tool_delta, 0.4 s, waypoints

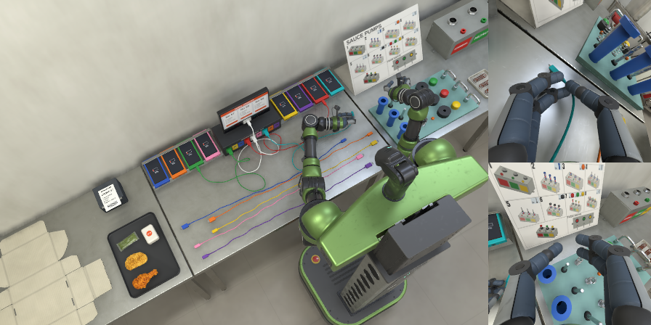R 522 1609 1137, 13 53 84, 96 -27 3, 20, tips 0 -19 145, 12 17 146, -12 18 146. L 352 1816 1088, 74 47 48, 67 -44 -60, 0, tips 0 2 142, 12 -17 146, -12 -5 143. Base. Camera 2608, -9 90 43, 100 10 0

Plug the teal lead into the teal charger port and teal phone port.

R500500500500500500499t500499500i500499500m500500500 L498501502514487516500t500494497i500500500m500507496 B500500500
